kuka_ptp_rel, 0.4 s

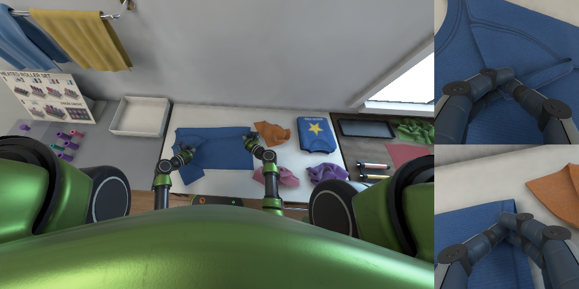R joints 5 -19 102 70 -48 33, 526 -175 808, 86 -1 -50, -5 -100 -8, 0, tips 0 -5 145, 12 0 144, -12 5 148. L joints 11 -33 118 62 -56 52, 413 181 815, 71 -1 -70, 16 -97 17, 0, tips 0 2 146, 12 -1 145, -12 -9 148. Torso joints 617. Base. Head 3 66. Camera 90 3 1600, 41 2 -91, 5 -100 0

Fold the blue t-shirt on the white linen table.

R: PTP_REL {A1 0.06, A2 -0.06, A3 -0.32, A4 0.84, A5 0.24, A6 -1.06}
R: SET_thumb({thumb_x 0.0, thumb_y -1.6, thumb_z 0.8})
R: SET_middle({middle_x 0.0, middle_y 1.4, middle_z 0.7})
L: PTP_REL {A1 0.15, A2 0.04, A3 -0.63, A4 0.43, A5 0.20, A6 -0.38}
L: SET_thumb({thumb_x 0.0, thumb_y 1.9, thumb_z 0.1})
L: SET_middle({middle_x 0.0, middle_y -1.1, middle_z 0.0})
